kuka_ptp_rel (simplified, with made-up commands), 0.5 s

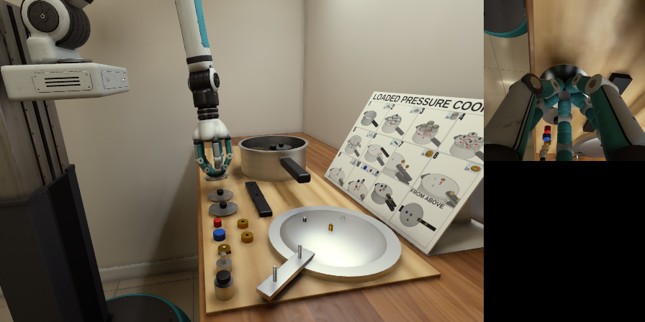R joints 5 42 131 -72 9 112, 422 -73 69, 4 -16 -99, 69 -71 15, 12, tips 0 -14 146, 14 -4 146, 8 11 146, -8 11 146, -13 -4 146. Torso joints 862. Base. Camera 375 -828 328, 16 94 -30, 98 -18 -4

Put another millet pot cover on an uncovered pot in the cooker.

PTP_REL {A1 -1.40, A2 -6.52, A3 -3.56, A4 39.08, A5 6.46, A6 -38.28}
GRIP(0.0)
